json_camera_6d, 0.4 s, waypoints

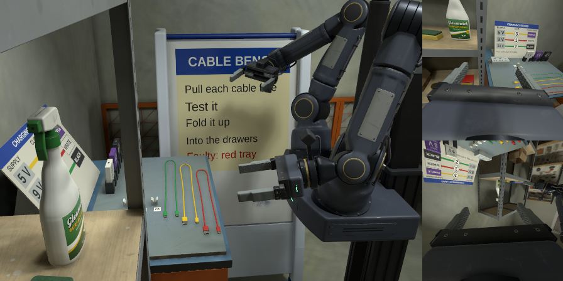R 123 -195 1254, -58 48 -66, 82 34 -47, 110. L 71 89 810, -98 15 16, 9 -40 91, 110. Base. Camera 630, 0 -92 -38
{"right": {"position": [0.123, -0.195, 1.254], "rotation": [0.003, 0.808, 0.589, 0.816, 0.339, -0.468], "gripper": 0.110}, "left": {"position": [0.071, 0.089, 0.810], "rotation": [-0.199, -0.905, -0.377, 0.088, -0.399, 0.913], "gripper": 0.110}, "base": [0.000, 0.000, 0.000]}

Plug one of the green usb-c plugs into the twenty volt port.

{"right": {"position": [0.107, -0.178, 1.270], "rotation": [-0.220, 0.622, 0.752, 0.868, 0.477, -0.141], "gripper": 0.110}, "left": {"position": [0.071, 0.089, 0.810], "rotation": [-0.199, -0.905, -0.377, 0.088, -0.399, 0.913], "gripper": 0.110}, "base": [0.000, 0.000, 0.000]}
